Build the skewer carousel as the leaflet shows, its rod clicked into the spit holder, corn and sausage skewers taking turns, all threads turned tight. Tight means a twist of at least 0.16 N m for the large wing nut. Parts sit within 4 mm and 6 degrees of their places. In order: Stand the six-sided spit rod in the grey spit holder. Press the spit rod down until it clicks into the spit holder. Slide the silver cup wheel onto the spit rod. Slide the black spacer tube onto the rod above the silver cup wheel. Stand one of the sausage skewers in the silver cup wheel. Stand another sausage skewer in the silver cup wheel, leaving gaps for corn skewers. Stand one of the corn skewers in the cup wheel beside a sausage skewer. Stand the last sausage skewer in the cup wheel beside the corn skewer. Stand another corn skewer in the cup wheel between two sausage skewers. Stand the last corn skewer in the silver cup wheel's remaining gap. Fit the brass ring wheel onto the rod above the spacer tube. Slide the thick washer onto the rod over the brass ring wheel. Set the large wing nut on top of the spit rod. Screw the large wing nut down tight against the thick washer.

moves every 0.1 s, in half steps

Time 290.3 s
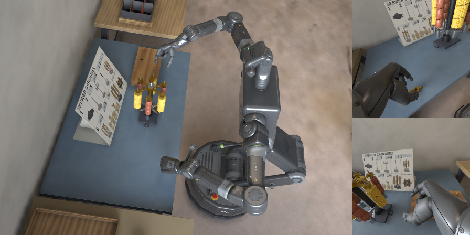C554 R524861595480572434404500529031t514515624i515578626m507544574r490540566l478539559e623837663 L537896462510593536596500472018t515477624i515430625m507457575r490460566l478461559e616832392

L502536502
L500536502
L502532502500502498500
L502520502
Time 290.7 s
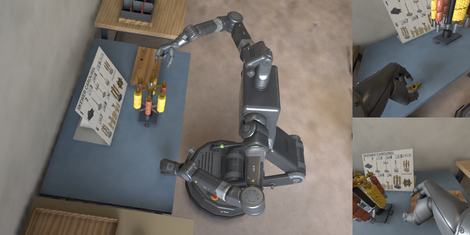C554 R523861595480572434404500529031t514515624i515578626m507544574r490540566l478539559e623837663 L537902462511593536596500472018t515477624i515430625m507457575r490460566l478461559e614835392

L502514500500500500500
hold
hold
L500498500
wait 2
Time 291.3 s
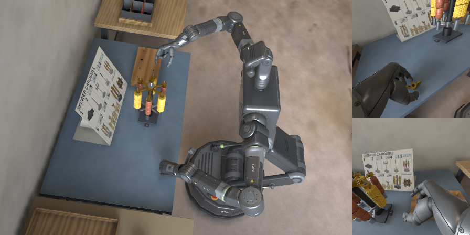C554 R523861595480572434404500529031t514515624i515578626m507544574r490540566l478539559e623837663 L537905462511593536596500472018t515477624i515430625m507457575r490460566l478461559e614835392

Lt500494500i500503501
L502496500
Li500504500
L502498500t500495500i500506500
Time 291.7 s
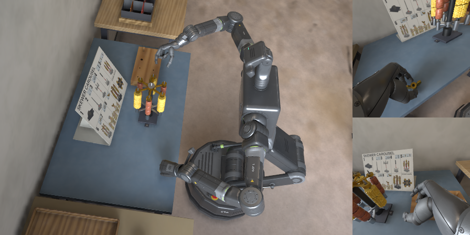C554 R523861595480572434404500529031t514515624i515578626m507544574r490540566l478539559e623837663 L537904462511593536596500472011t515471624i515433626m507457575r490460566l478461559e614835392

Lt500496500i500506500
Lt500496500i500505500
Lt500495500i501507500
Lt500496498i500506498m500500499
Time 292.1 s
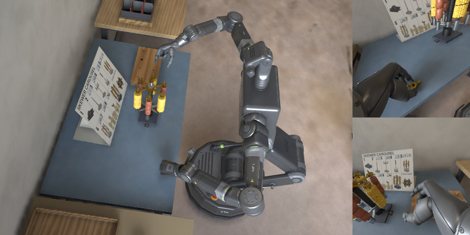C554 R523861595480572434404500529031t514515624i515578626m507544574r490540566l478539559e623837663 L537904462511593536596500472006t515468625i515437626m507457575r490460566l478461559e614835392

Lt501490497i502511497m500500497r500499498l501499498
L500500500t501485494i502515494r500500497
Lt501484495m500500497l501499497
Lt501484495i502515495m500500497r500500497
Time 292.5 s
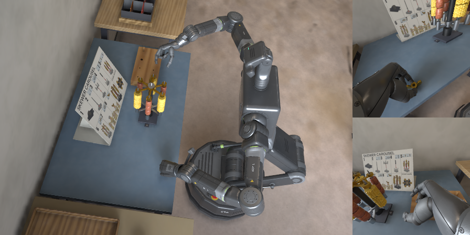C554 R523861595480572434404500529031t514515624i515578626m507544574r490540566l478539559e623837663 L537905462511593536596500472004t515467624i516440625m507457571r490460563l479460557e614835392

L502492502t501487496i502512496m500500497r500500497l500500498
L500486502t501492498i501507498m500500497l500500498
L498476508m500500497r500500497l500500498
L495466516m500500497l500499498
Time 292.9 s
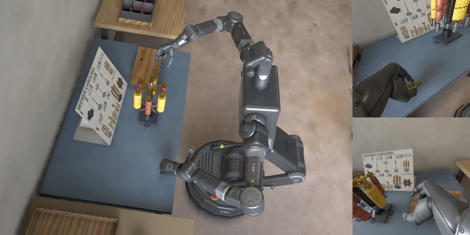C554 R523861595480572434404500529031t514515624i515578626m507544574r490540566l478539559e623837663 L537902463511593536596500472005t515467624i515439626m507456568r490460560l479460554e614835392

L489442533500498500500m500500497r500499498l500499498
L484420547500496500500
L481404557500494500500m500499498r500499499l500499498
L481400559t501491498i501509498m500499498r500499499
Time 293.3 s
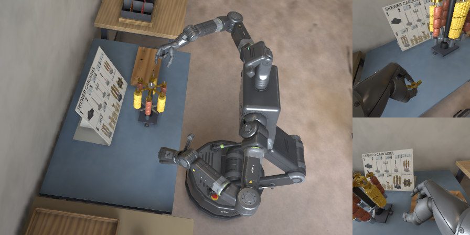C554 R523861596480572434404500529031t514515624i515578626m507544574r490540566l478539559e623837663 L533887472510593536597500475005t515468624i515439626m507456565r490459558l478459552e610838393

L481398559500496500500t502489497i502510497r499499498e437536519
L481398561500496500500t502487496i502512496m500499498
L481398561500494500500t502486496i503514495r499499499
L481396561t501484495i502515495
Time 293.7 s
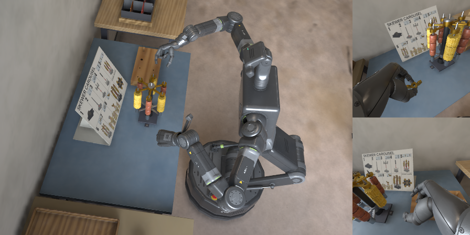C554 R523861596480572434404500529031t514515624i515578626m507544574r490540566l478539559e622837663 L529867484509593537598500478005t515467624i516440626m507455563r490458557l478459551e596846398

L481396559500496500500t502483494i503517494r500498499
L481400559500496500500t501488496i501512496l500500499
L481404561500494500500t501493498i501508498r500499499
L479408565
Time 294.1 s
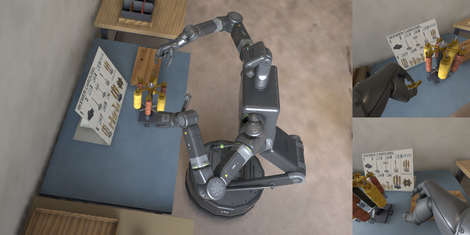C554 R523861596480572434404500529031t514515624i515578626m507544574r490540566l478539559e622837663 L525848496508593537598499481005t515467624i515439626m507455563r490457556l478458551e576846410

L477420573500496500500l501500501
L474436579500494500500m500501501r500500501
L470456589e432464583
L466470598500494502500
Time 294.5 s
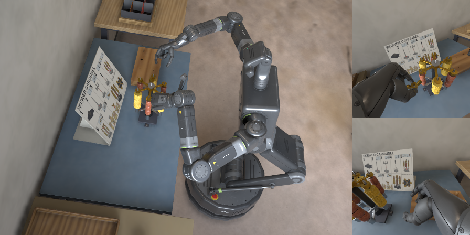C554 R523861596480572434404500529031t514515624i515578626m507544574r490540566l478539559e623837663 L520837510507593537599499483005t516467624i515439626m507455563r490457557l478458551e560839426

L465482604
L465490608500496502500t501490498i502510497
L465494604500496500500t501489497i502512496r500500499
L466494598502494500500t501487496i502513495m500499499l500500499
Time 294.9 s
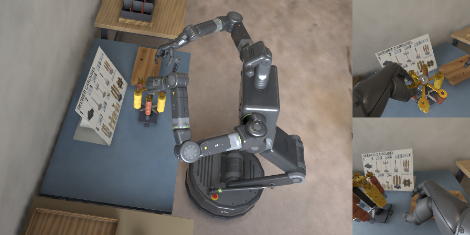C554 R523861596480572434404500529031t514515624i515578626m507544574r490540566l478539559e623837663 L512835533506593537599499487004t516467624i516439626m507456563r490457557l478458552e550834445

L475494571t501485495i502515494
L486494547t501484494i503516494
L495496520t501483494i503517494
Lt501488496i502511496
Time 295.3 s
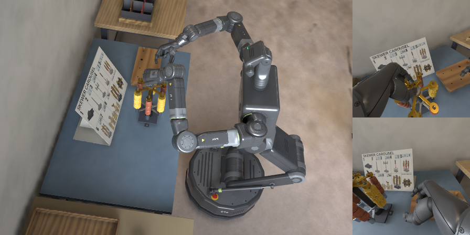C554 R523861596480572434404500529031t514515624i515578626m507544574r490540566l478539559e623837664 L509834542505593537599499488004t515466624i516440625m507455563r490457556l478458551e547832455

L502498498500498502500t501493498i501507498
hold
Li501508498m499500501l500500501
L502498498t500493498
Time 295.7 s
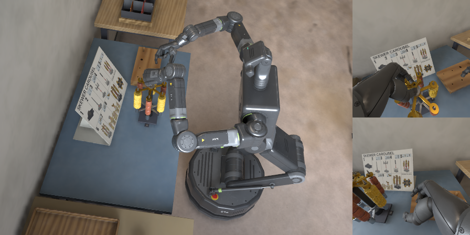C554 R523861596480572434404500529031t514515624i515578626m507544574r490540566l478539559e623837663 L509834542504593537599500489005t516467624i516439626m507455563r490457556l478458551e547832456

hold
L502498496
L502498494
hold
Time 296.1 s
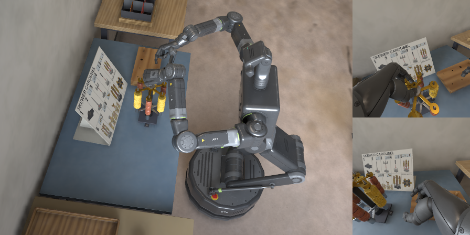C554 R523861596480572434404500529031t514515624i515578626m507544574r490540566l478539559e623837664 L509834542504593537599500489005t515467624i516439626m506455563r490457556l478458551e547832455

hold
hold
L504502496
L504508494
L504514494
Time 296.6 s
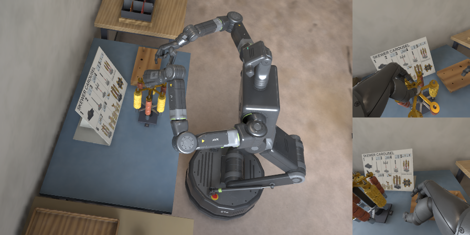C554 R523861596480572434404500529031t514515624i515578626m507544574r490540566l478539559e623837664 L510836541504593537599500489005t515467624i516439626m506455563r490457556l478458551e548833455

L502514494
L502512496
L502508498
hold
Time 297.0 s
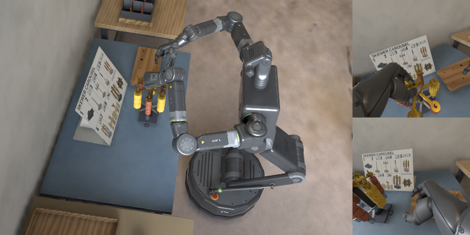C554 R523861596480572434404500529031t514515624i515578626m507544574r490540566l478539559e623837664 L510838541504593537599500489005t515467624i516439626m506455563r490457556l478458551e548835454

hold
hold
L502500496
L502504496
L502506498
